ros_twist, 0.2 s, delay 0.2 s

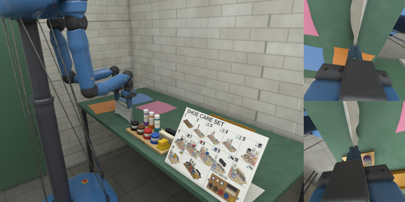R 408 -104 121, 0 0 -100, 100 0 0, 3. L 410 100 123, 1 0 -100, -100 0 -1, 3. Base. Camera -277 -1412 680, 52 78 -33, 82 -56 -3

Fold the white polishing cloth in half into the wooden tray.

right_twist: {linear: {x: 0.061, y: 0.002, z: 0.075}, angular: {x: 0.00, y: 0.00, z: 0.00}}
right_gripper: {position: 0.006}
left_twist: {linear: {x: 0.061, y: -0.002, z: 0.075}, angular: {x: 0.00, y: 0.00, z: 0.00}}
left_gripper: {position: 0.005}
cmd_vel: {linear: {x: 0.000, y: 0.000}, angular: {z: 0.00}}
